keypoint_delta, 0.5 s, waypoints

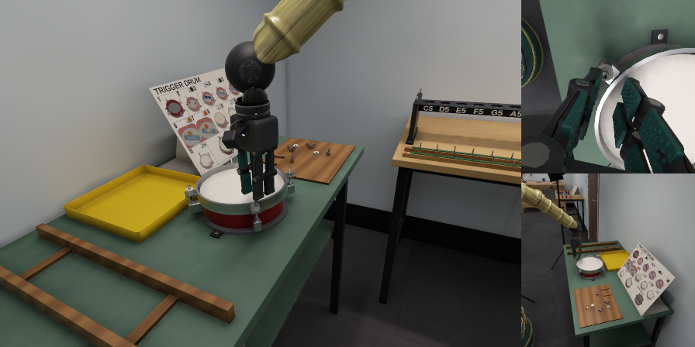R -24 306 572, -1 100 0, -65 -1 76, 24. Base. Camera 417, -3 44 90, 100 6 0

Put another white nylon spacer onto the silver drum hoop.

R581493677484499490517500508 B500500500
